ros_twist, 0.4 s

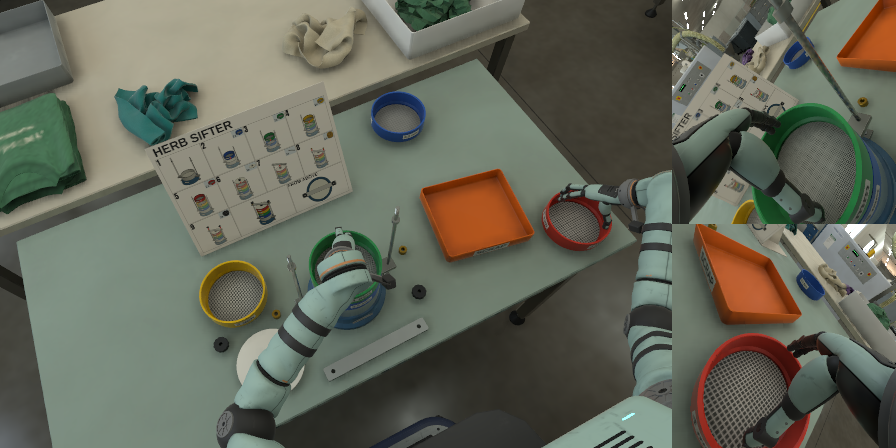R 447 -579 66, -3 4 -100, 94 35 -1, 81, tips 13 -18 99, 18 97 100, 4 98 101. L 536 3 178, 0 1 -100, -94 34 0, 81, tips 13 17 99, 18 -96 100, 3 -96 102. Base. Camera 195 158 1062, 43 -17 -89, -43 -90 -3

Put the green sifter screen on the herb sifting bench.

right_twist: {linear: {x: 0.000, y: 0.000, z: 0.000}, angular: {x: 0.00, y: 0.00, z: 0.00}}
right_gripper: {position: 0.081}
right_thumb: {thumb_x: 0.000, thumb_y: 0.000, thumb_z: 0.000}
right_index: {index_x: 0.000, index_y: 0.000, index_z: 0.000}
right_middle: {middle_x: 0.000, middle_y: 0.000, middle_z: 0.000}
left_twist: {linear: {x: 0.001, y: -0.002, z: -0.071}, angular: {x: 0.00, y: 0.00, z: 0.00}}
left_gripper: {position: 0.081}
left_thumb: {thumb_x: 0.000, thumb_y: 0.000, thumb_z: 0.000}
left_index: {index_x: 0.000, index_y: 0.000, index_z: 0.000}
left_middle: {middle_x: 0.000, middle_y: 0.000, middle_z: 0.000}
cmd_vel: {linear: {x: 0.000, y: 0.000}, angular: {z: 0.000}}
